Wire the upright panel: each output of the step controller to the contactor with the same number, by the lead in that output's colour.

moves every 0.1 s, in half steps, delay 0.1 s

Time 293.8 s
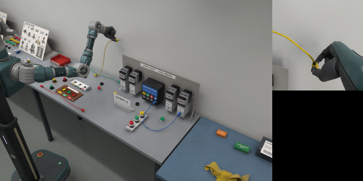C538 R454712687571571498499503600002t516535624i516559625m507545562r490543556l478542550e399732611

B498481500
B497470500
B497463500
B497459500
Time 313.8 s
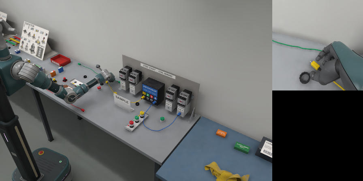C538 R429809689461586534565500576019t515523624i515571626m506544574r490540566l479539559e372779600

R502506502500518500500
R502508502500516500500
R500510500500512500500
R498510500
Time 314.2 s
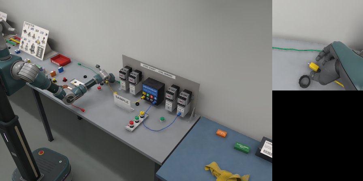C538 R430811690466586539575500566019t515523624i515571626m506544574r490540566l479539559e369780600

R498508500
R498508500
R498508500
R498512498
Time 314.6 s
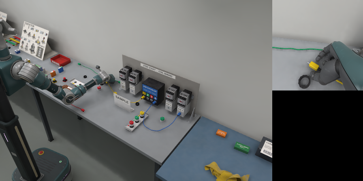C538 R431812690466586539576500566019t515523624i516570625m506544574r490540566l479539559e368781600

R496498498
Ri499501500
R498498500
Ri499500500
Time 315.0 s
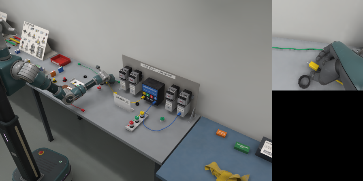C538 R431812690466586539576500566019t515523624i515570625m506544574r490540566l479539559e368781600

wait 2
Rt500504500i500495500
hold
Rt500504500i500495500
Rt499503500i500495500
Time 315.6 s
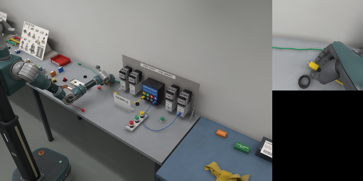C538 R431812690466586539575500566014t515526624i515567625m506544574r490540566l479539559e369781600

Rt499503500i500495500
Rt500503500i501494500
Rt500503500i500494500
Rt500503500i500494500
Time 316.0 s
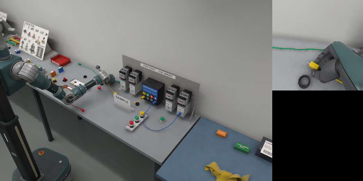C538 R431812690466586539575500566007t515530624i516561626m506544574r490540566l479539559e369781600

Rt500504500
Rt501510497i502488495m500500499r500500499
Rt502521492i504478490m500500497r500500497l501501498
Rt502519493i503481491
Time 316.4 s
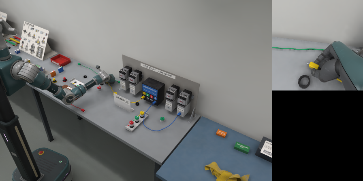C538 R431812690466586539575500566004t515531624i516557625m506544573r490540565l479539559e369781600

Rt502513496i501487495m500500497r500500497l501500497
Rm500500497r500500497l500500498
Rm500500497r500500497l500500498
Rm500500497r500500497l500500498
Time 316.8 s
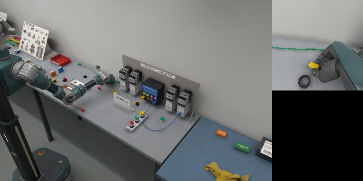C538 R431812690466586539575500566003t514532624i516557625m506544569r490540561l479539556e369781600

hold
R502488502500504498500t503513496m500500497r500501497l500501498
R510472508502512498500
R516450514502520498500m500500497l500501498
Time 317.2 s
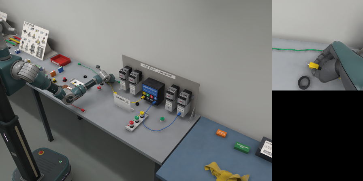C538 R431811691467586540577500564003t514532624i516557625m506544566r490541558l479540553e368781600

R522432516502526496500r499501499
R524416516502530496500e508486522
R520406514502536496500m500501499r500501499l500501499e512484518
R514404504500538494500t503515495i502485494r500501499e506488518
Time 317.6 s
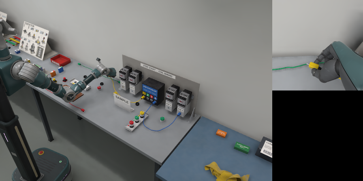C538 R437795695478585547588497547003t515532624i516557625m506544564r490542557l478541552e369779604

R502406490502538494500e506492508
R490420472502538496500t504518494i503482493r500501499e496502498
R481440450500538496500t504521493i504479491e486514490
R477466432500538494500t504524491i504476489e487524466
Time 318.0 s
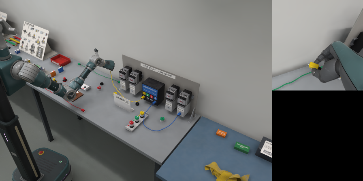C538 R438777691496585552598493519004t515532624i516557625m507545563r490543556l478542551e369778605

R481492418500538494500t505527489i505474487e481530450
R488518410500538496500t505529487i505471485e469534451
R500540406498538496500i505471484e469534443
R512552406498538496500e483526430
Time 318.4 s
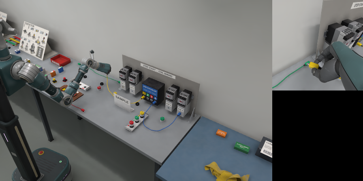C538 R436776673514585551599489490003t515533623i517557625m506545563r490543556l478542551e364784597

R524556408498538494500e485520436
R533556411498538494500t505525490i505474487e481516456
R543554417498538496500t505521492i504478490m500500499e484512472
R549544429498536496500t504514495i503485494e496504488
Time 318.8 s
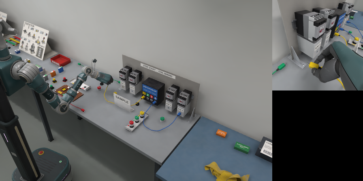C538 R443789653531584544592486463003t515533624i516557625m507545563r490543556l478542551e359790584

R551530445498532496500t503512496i502487495
R547514463498524496500i502488495
R540502477498518498500
R526498488498512498500t501513496i502487495
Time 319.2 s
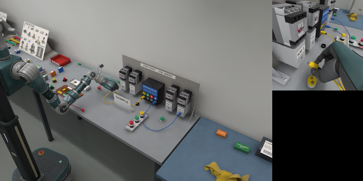C538 R455794643541584536582483445004t517532623i516557625m507545562r490543556l478542551e359790583

R510496494
hold
hold
hold
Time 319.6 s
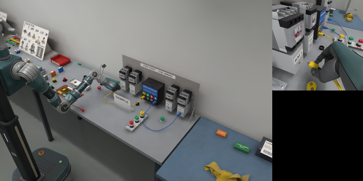C538 R458794642543584533579482442004t516532623i516557625m507545562r490543556l478542551e361789585

R498500502500498500500
R500502504500494500500
R502504504500492500500
R504504504500490500500
R504502504500490500500
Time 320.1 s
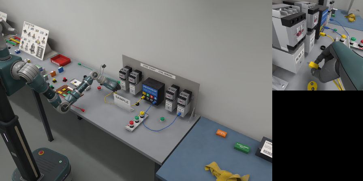C538 R458795643542584535581482445004t516532623i516557625m507545562r490543556l478542551e362789584

R502504504500490500500
R502504506498490500500
R502502506
R504500506500496500500
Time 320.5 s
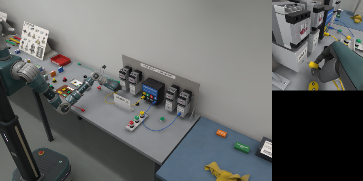C538 R459796644539584537585482451004t516532623i516557625m507545562r490543556l478542551e363788582

R504498508t500513496
R502498506
R500498506
R502498504
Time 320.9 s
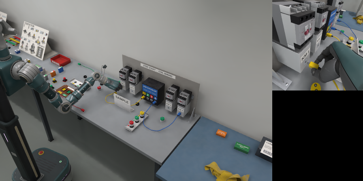C538 R460796645538584538586482453004t516532623i516557625m507545562r490543556l478542551e364788583

R502498504
R502498504
R500498504
R500498504
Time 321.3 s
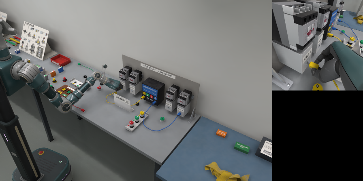C538 R461796647538584538586482452004t515532623i516557625m507545562r490543556l478542551e365787584

R502498506t502514496i503485495
R502498506t502517495i503482493
R496498500t504520493i504479491
hold
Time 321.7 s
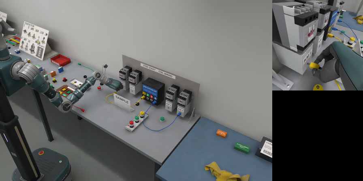C538 R462796647538584537586482452003t513533623i516557625m507545562r490543556l478542551e365787585

hold
hold
hold
hold
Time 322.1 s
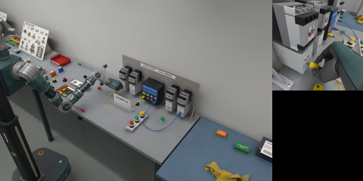C538 R461796647538584538586482452003t514533623i516557625m507545562r490543556l478542551e365787585

Rt505523492i505476489
Rt505526490i505473487
R496498498t506529488i506471485
R494498494
R492500492t505525490i505474487
R490500490t504517494i504481492
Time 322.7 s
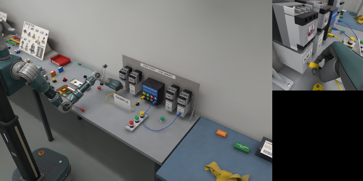C538 R461796647538584538586482453003t515533624i516557625m507545562r490543556l478542551e365787584

R492498492t503512496i502487495
hold
Rt504511496i496486494
Ri501486495
